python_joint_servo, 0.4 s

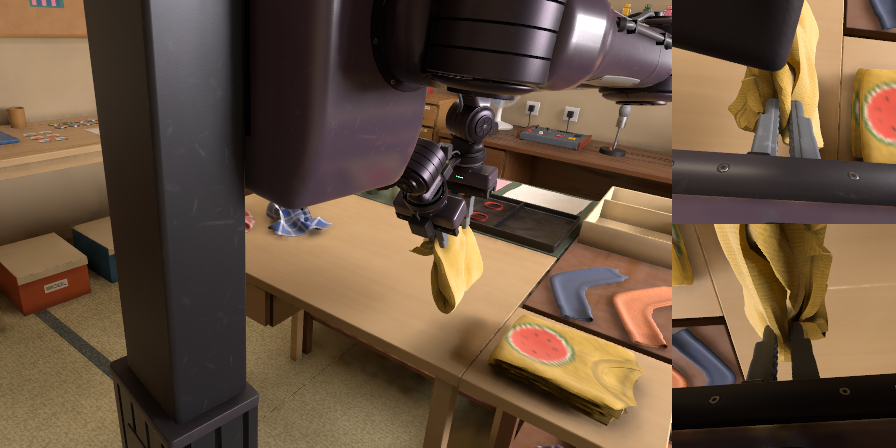R joints 85 11 -99 86 -75 -14 153, 498 15 973, 19 3 -98, -18 98 0, 11. L joints 37 23 -86 119 1 -103 93, 385 -13 973, 61 12 -78, 18 -98 0, 8. Torso joints 832. Base. Camera -317 -449 1332, 65 65 -39, 72 -69 6
right.servo_j([1.491, 0.197, -1.728, 1.498, -1.311, -0.241, 2.679])
right.gripper.move(0.011)
left.servo_j([0.654, 0.397, -1.499, 2.073, 0.024, -1.791, 1.621])
left.gripper.move(0.008)
torso.move(0.832)
base.move(0.000, 0.000, 0.000)

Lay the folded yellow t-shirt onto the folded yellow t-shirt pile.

right.servo_j([1.491, 0.197, -1.728, 1.499, -1.311, -0.242, 2.681])
right.gripper.move(0.006)
left.servo_j([0.653, 0.398, -1.499, 2.074, 0.023, -1.790, 1.620])
left.gripper.move(0.004)
base.move(0.000, -0.009, -0.005)
